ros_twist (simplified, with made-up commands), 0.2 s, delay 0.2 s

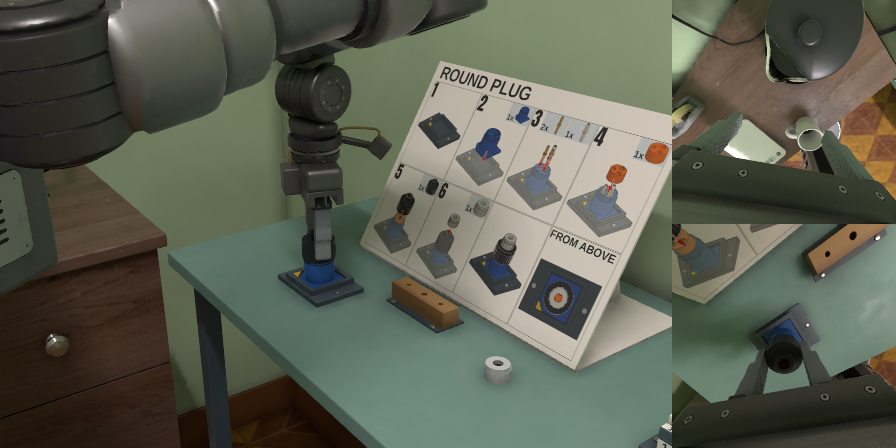R 545 -218 66, 0 0 -100, -79 -62 0, 44. L 435 411 276, 0 0 -100, 0 -100 0, 110. Base. Camera -327 -656 502, 83 39 -39, 42 -91 -2

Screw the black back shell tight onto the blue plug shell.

right_twist: {linear: {x: 0.000, y: 0.000, z: 0.000}, angular: {x: 0.03, y: 0.02, z: -0.76}}
right_gripper: {position: 0.034}
left_twist: {linear: {x: 0.000, y: 0.000, z: 0.000}, angular: {x: 0.00, y: 0.00, z: 0.00}}
left_gripper: {position: 0.110}
cmd_vel: {linear: {x: 0.000, y: 0.000}, angular: {z: 0.00}}
